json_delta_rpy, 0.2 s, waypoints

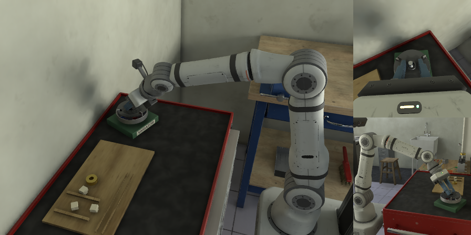R 656 -83 81, 62 -27 -74, -40 -92 0, 33. Base. Camera 272 709 708, 21 -75 -62, -96 -28 0

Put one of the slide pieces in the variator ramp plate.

{"arm": {"position": {"x": -2.3, "y": 1.4, "z": 2.8}, "rotation": {"roll": -0.1, "pitch": 0.0, "yaw": -0.1}, "grip": 0.37}, "base": {"forward": -0.2, "left": 0.1, "turn_left": 0.0}}
